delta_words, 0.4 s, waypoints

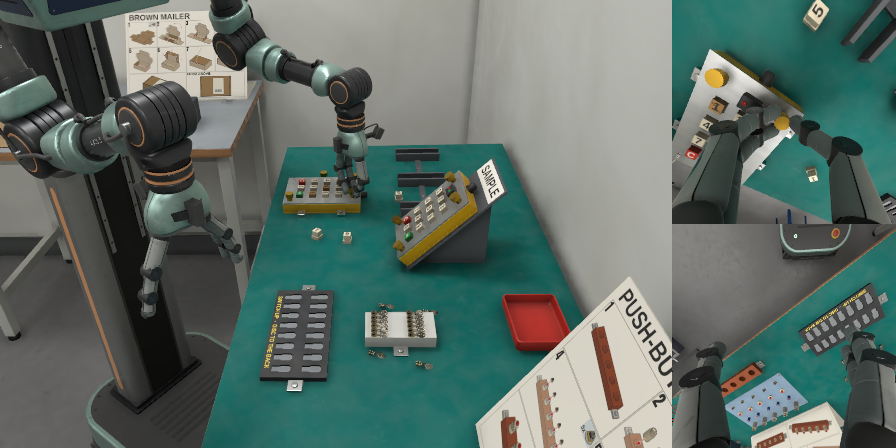R -219 477 628, 0 100 0, 61 0 80, 126, tips 0 -75 146, 12 74 147, -12 74 147. L 13 626 1133, 0 100 0, 50 0 -86, 9, tips 0 14 145, 12 -11 146, -12 -12 147. Base. Camera 679, -2 54 84, 100 4 0

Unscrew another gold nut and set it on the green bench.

R right 0 tipaway 0 L left 2 up 2 cw 49 open 8t500504500i500496500m500496500 B501500500
